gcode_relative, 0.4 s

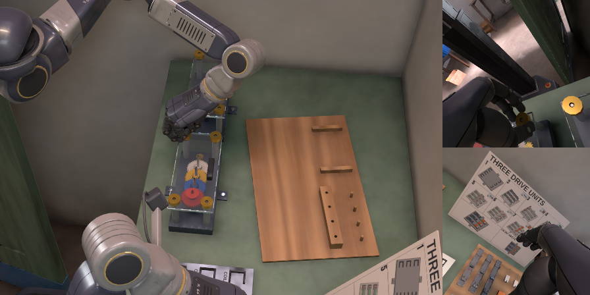R 491 -240 305, 0 0 -100, 100 0 0, 96, tips 15 -12 123, 21 106 124, 4 106 125, -13 107 122, -28 104 102. L 379 278 103, 0 -1 -100, 97 25 -1, 15, tips 28 -31 123, 25 -64 126, 4 -58 124, -10 -43 56, -22 -42 51. Base. Camera 523 -634 1166, -5 64 -77, 100 9 1

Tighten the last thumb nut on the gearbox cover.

T1 G91 G1 X-0.1 Y0.4 Z0.1
T2 G91 G1 X-0.1 Y0.3 Z-0.1 A0.0 B0.0 C0.0 S30.6
T2 M100 (thumb) -9.9 6.5 1.2
T2 M100 (index) -0.8 -5.3 -0.3
T2 M100 (middle) 1.1 -8.4 0.1
T2 M100 (ring) 0.2 2.7 6.7
T2 M100 (little) 0.5 2.3 6.2
